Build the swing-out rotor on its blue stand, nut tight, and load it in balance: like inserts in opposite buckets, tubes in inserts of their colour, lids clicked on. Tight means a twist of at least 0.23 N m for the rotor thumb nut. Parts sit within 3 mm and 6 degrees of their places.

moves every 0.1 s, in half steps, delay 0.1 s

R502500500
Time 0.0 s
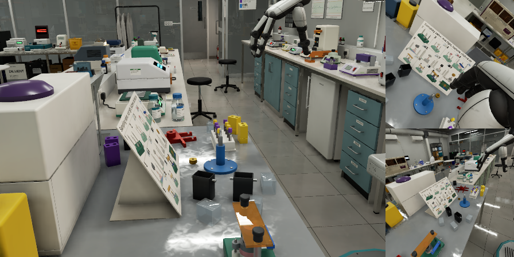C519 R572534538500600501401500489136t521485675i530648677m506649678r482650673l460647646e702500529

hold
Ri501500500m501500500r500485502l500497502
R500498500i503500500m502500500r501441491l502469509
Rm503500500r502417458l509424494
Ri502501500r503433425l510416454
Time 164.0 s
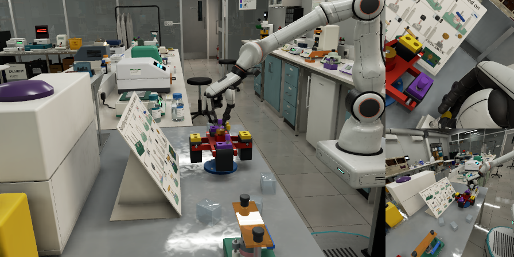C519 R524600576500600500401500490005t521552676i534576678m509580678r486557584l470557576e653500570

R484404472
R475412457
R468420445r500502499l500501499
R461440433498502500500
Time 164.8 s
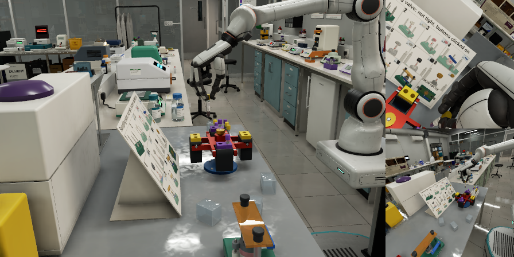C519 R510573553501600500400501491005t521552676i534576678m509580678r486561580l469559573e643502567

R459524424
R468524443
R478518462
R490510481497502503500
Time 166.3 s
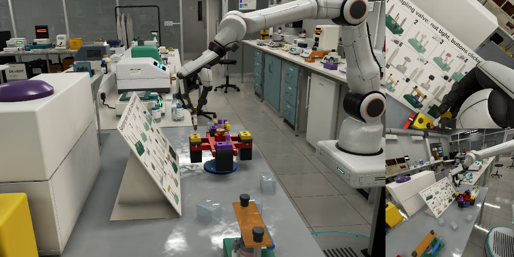C519 R500579537500600500400500492005t521552676i534576678m509580678r486561580l469559573e634504564

R504506501497500503500
R504514501497500505500
R504518501497500505500
R502520500
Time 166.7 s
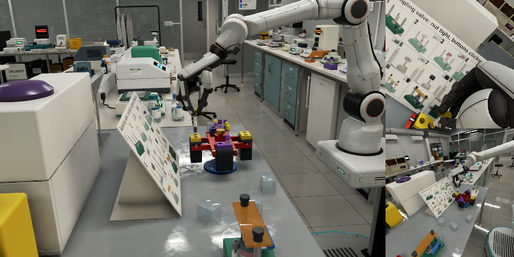C519 R500581536498600499400498492005t521552676i534576678m509580678r486561580l469559573e635504564

R501530502
R501542502
R501546502
R501544502
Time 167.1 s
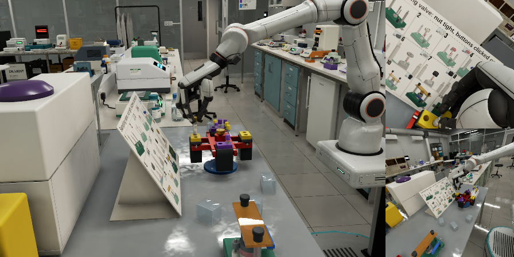C519 R500590536497600498400497492005t521552676i534576678m509580678r486561580l469559573e634504564

R501534502
R502524500
R502510500
hold
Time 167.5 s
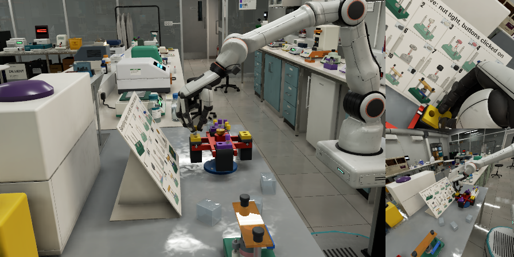C519 R500596536497600498400497492005t521552676i534576678m509580678r486561580l469559573e632505563

hold
Rt501509497i499496498m499496498
Rt500503499i500499499m500499499
Rt500499500i500501500m500501500
Rt500498500i500501500
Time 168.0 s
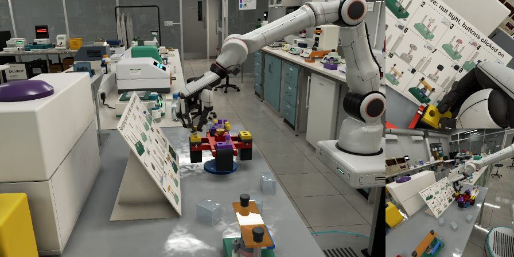C519 R500596536497600498400497492006t521552676i534577678m509580678r486561580l469559573e632505563

Rt500498500i500502500m500502500
Rt500498500i500502500m500502500
Rt500496500i499506500m500505500r500499502l500499502
Ri500507500r500500505l500500504
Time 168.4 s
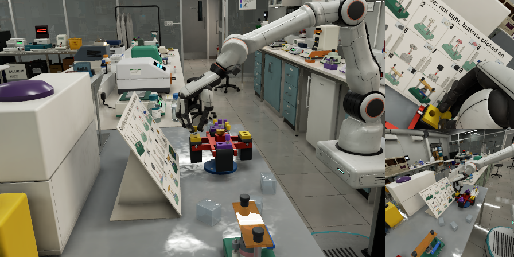C519 R500596536497600498400497492012t521549676i534580678m509583678r486561580l469559573e632505563

Rt500499500r500498505l500499505
R501492502t500499500i500504500m500502500r500495506l502496505
R502472500t500498500i500504500m500503500r500497506l501497506
R503448503r500498505l501499505
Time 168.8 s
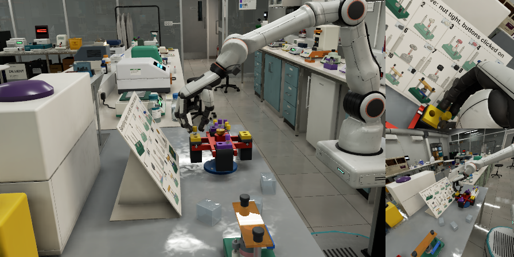C519 R500596536497600498400497492019t521546676i534587678m509587678r486558586l469557578e632505563

R509424513500498500500l500501504
R518418527500496498500r500500503l501500503
R537452552500492498500
R552500576500488498500r500501502
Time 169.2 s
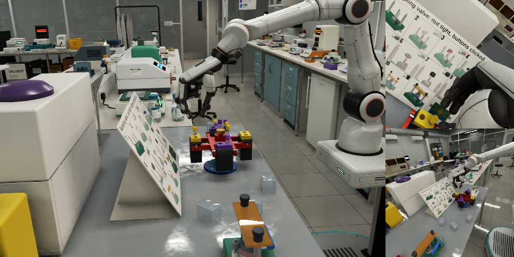C519 R502582539497600498400497491024t521544676i534590678m509589678r486556591l470556584e637503565

R559528588500486498500
R560532591500486498500
R559530588502486499500
R558530590503486497500
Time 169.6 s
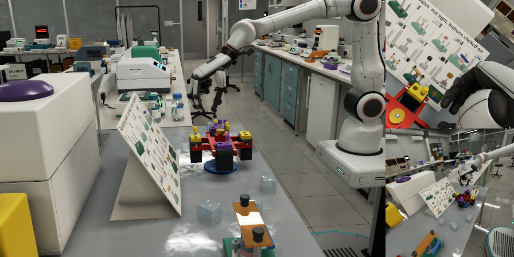C519 R513585556497600499402497481024t521544676i534590678m509589678r486557593l470555585e648501569

R559534588501486496500
R557542586501486496500
R553550579501488496500
R547552571501488496500
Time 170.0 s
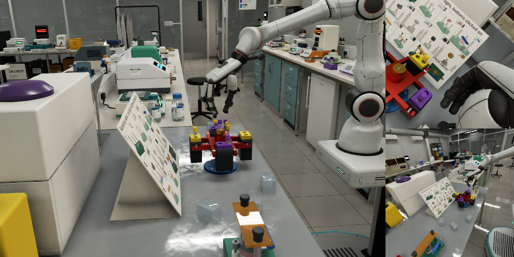C519 R526593575498600499404498471024t521544676i534590678m509589678r486557593l470555585e654500570

R538544556503490497500
R526530539502494499500
R514516520
hold
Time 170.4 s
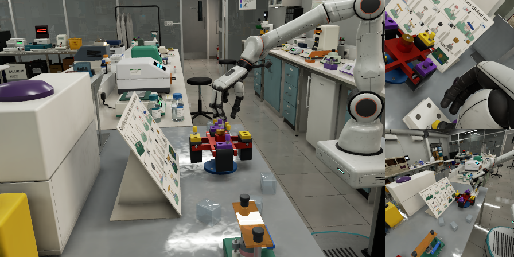C519 R534602587499600500407499464024t521544676i534590678m509589678r486557593l470555585e654500571

hold
hold
hold
hold
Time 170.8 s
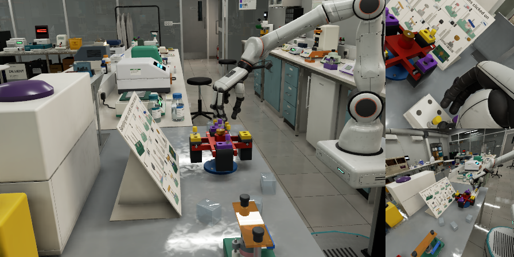C519 R534603588500600500407500464024t521544676i534590678m509589678r486557593l470555585e653500571

R500500498
hold
hold
hold
R502516499t500504500i500495500m500495500
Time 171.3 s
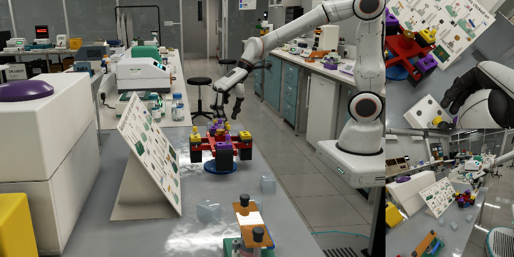C519 R534603588500600500407500464024t521544676i534590678m509589678r486557593l470555585e653500571

R502534499
R502540499i500494500m500495500
R502532500500500500500t500503501i500494500m500495500
R502522500i500494500m500495500
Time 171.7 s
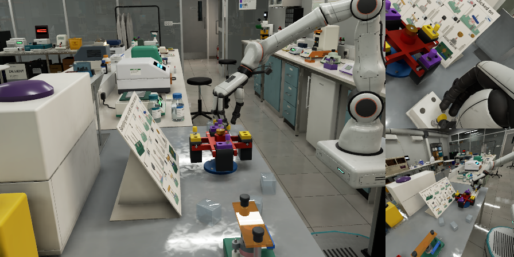C519 R535609588500600500407500464015t521548676i534584678m509584678r486557593l470555585e651500572

R502514500t500504500i500494500m500495500
R502506500t500506500i500494500m500495500
Rt500504499i499498499m500499499
Rt501508497i499497498m500498498r500500498l500500498
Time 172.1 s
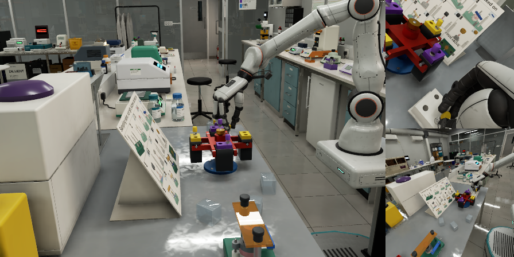C519 R535612588500600500407500464007t521550677i535578679m509579678r486557593l470555585e650501573

Rt502512495i498495497m499496497r500500496l500500496
Rt502513496i498494498m499494498r500500496l501500496
Rr500500496l501501496
R500492500t501511497i498493498m500495498r500500496l501501496
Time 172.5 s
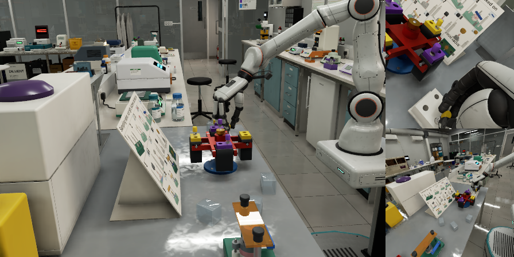C519 R535612588500600500407500464005t521552676i534578678m508579677r486557590l470556581e650501573

R500472500r500501496
R502446499r499501496l500501497
R505420489500498500500r499501496l500501497
R506406477500494500500
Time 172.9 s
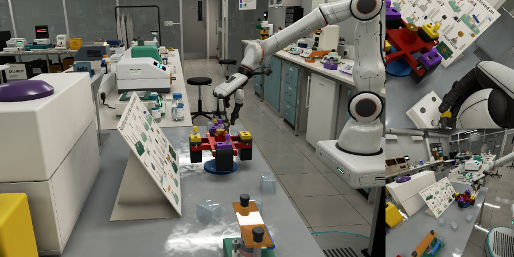C519 R535607588500600500407500464005t521552676i534578678m509578678r486557585l470557577e652500572

R510412451500490498500r500501497l500501497
R516428426500486498500
R519442404499482498500
R520452398498480500500i499493497r499502499l500501499
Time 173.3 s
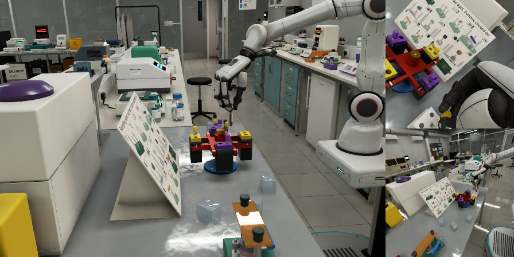C519 R537589578500600501409500458005t521552676i533578678m509578678r486558581l469558573e661500568

R521458396498480500500
R521460396498480500500
R521464396498480500500r500502499
R519474404498482500500
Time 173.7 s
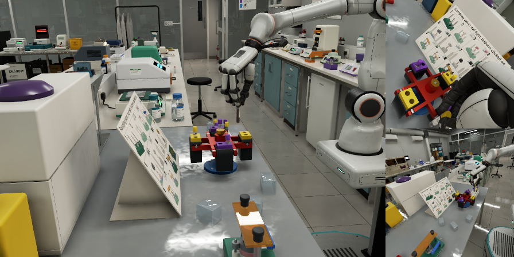C519 R541579556500600501416500445005t521552676i534578678m509578678r485560580l469559573e667500568

R514500431496486499500
R510520459497492497500
R504520484
R501508496498498500500
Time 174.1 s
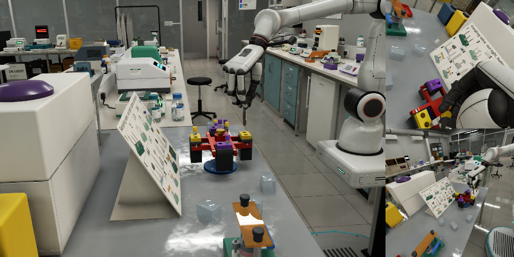C519 R544579540500600501422501437005t521552676i534578678m509578678r486561579l469559572e668500569

hold
R502498500498500501500
hold
hold
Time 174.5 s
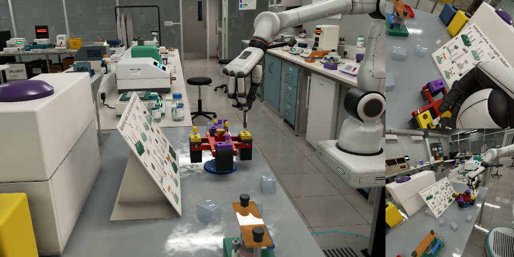C519 R544579540500600500423500437005t521552676i534578678m509578678r486561579l469559572e668500569

R501510504
R501520506500500502500
R499524504
R500522502500500502500
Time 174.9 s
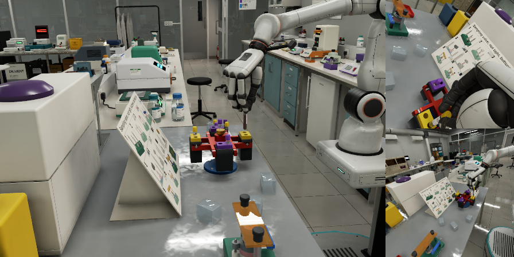C519 R544581540499600500423499437005t521552676i534578678m509578678r486561579l469559572e668500569

R502530500
R502542500
R500546502
R500544502
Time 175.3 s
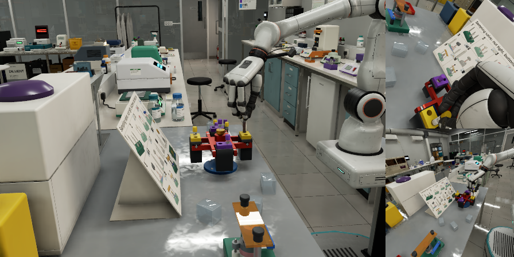C519 R543590540499600500423499437005t521552676i534578678m509578678r486561579l469559572e666500569

R501534502
R502524500
R502510500
hold
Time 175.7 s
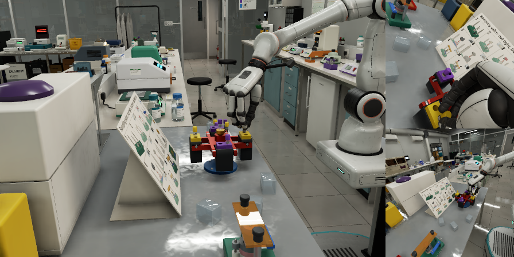C519 R543597540499600500423499437005t521552676i534578678m509578678r486561579l469559572e664500569

hold
hold
Rt500505499i499497499m500497499
R500496500t501500500i500499500m500499500
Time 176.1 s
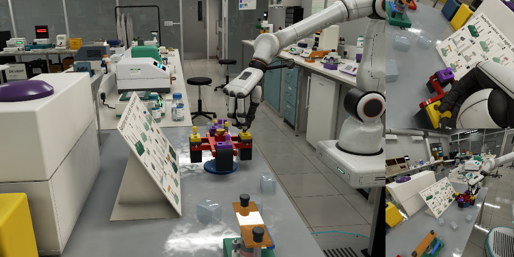C519 R543597540499600500423499437005t521552676i534578678m509578678r486561579l469559572e664500569

Rt500499500i500501500m500501500
Rt500499500i500502500m500502500
R501500502t500498500i500502500m500503500
Rt500498500i500503500m500503500
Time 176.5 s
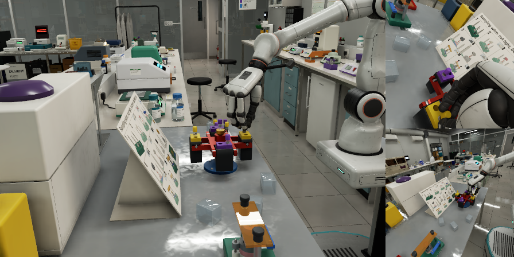C519 R543596540499600500423499437010t521550677i534581678m509581678r486561579l469559572e664500569

Rt500496500i500506500m500505500r500498505l501498503
Rt500498500l500498504
Ri499503500r500497509l501497508
R500494500t500499500i499502500m500502500r500499506l501499505
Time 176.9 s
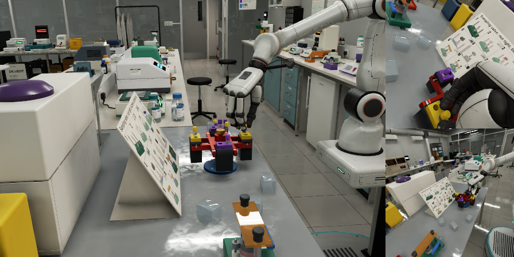C519 R543596540499600500423499437018t521547677i534586678m509586678r486558586l469557577e664500569

R500476502t500497500i500503500m500504500r500500505
R498456508i500503500r500500503l500500502
R491440527500498500500r500500503l500500502
R484438550500494500500r500500503l500500502
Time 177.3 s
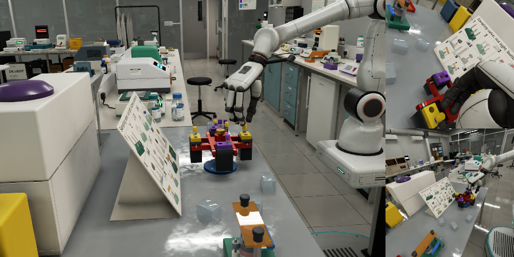C519 R543590541498600500423498436024t521544677i534589678m509589678r486558591l469556581e666500569

R473462576500492500500r500499502l501500502
R465488592500490498500
R463504600501490496500l501499501
R463506600500490498500l500499501
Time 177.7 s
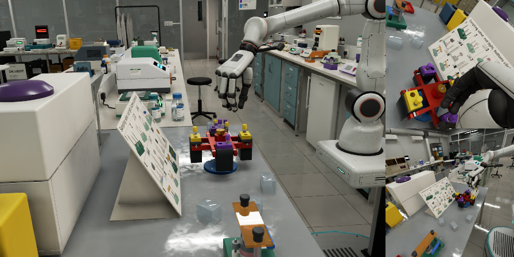C519 R536583561499600499428499431024t521544677i534589678m509590678r486557593l470556584e657500569

R463510600500490498500
R464516596502490499500
R468534591502490499500
R472550584502492500500
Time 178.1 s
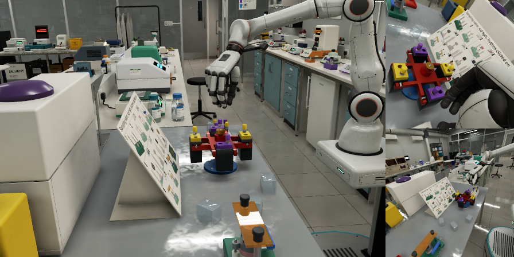C519 R529586579499600499433499426024t521544677i534589678m509590678r486557593l469555584e645501574

R474562572502494500500
R479564563502494499500
R484552548
R490536535502498500500
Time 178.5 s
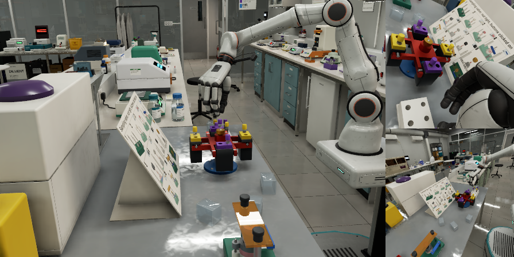C519 R524599594501600499437500423024t521544677i534589678m509590678r486557593l469555584e632506581

R496516516501498502500
hold
hold
hold
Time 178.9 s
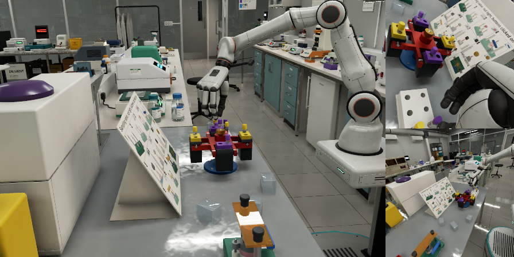C519 R523603597500600500438500422024t521544677i534589678m509590678r486557593l469555584e628508584

hold
hold
R502516500t500505500i500495500m500495500
R504534501
R504540499t500505500i500494500m500495500
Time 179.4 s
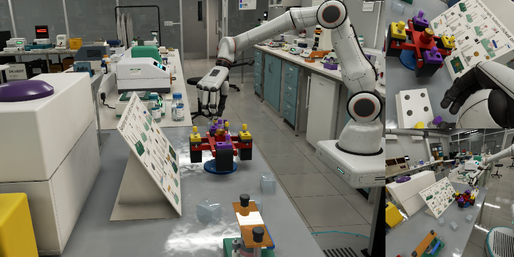C519 R523604597500600500437500422022t521545677i534588678m509588678r486557593l469555584e628508584

R502532500t500505500i500494500m500495500
R502522499t500505500i500494500m500495500
R502514500t500505500i500494500m500495500
Rt500502499i500498499m500499499
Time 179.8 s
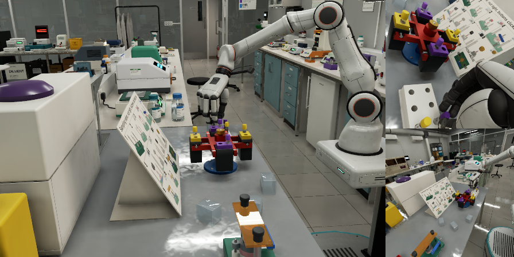C519 R523611597500600500437500422009t521551677i534581679m509581678r486557593l469555584e626509585

Rt501507497i499497498m500498498r500500498l501501498
Rt502512496i499496498m500496498r500500496l501501496
Rt502512496i498494498m500495498r500500496
Rr500500496l501501496
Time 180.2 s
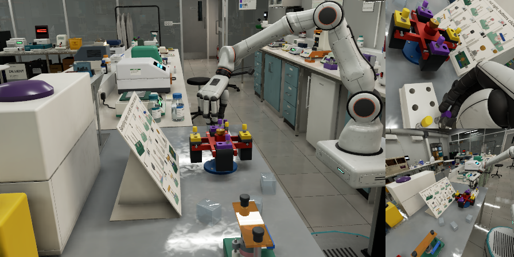C519 R523612597500600500438500422006t521553676i534579678m509581678r486557591l470556582e625509585

Rt501511497m500495498r500500496l501501497
Rr500501496l501501497
Rr500501496l500501497
R502496499
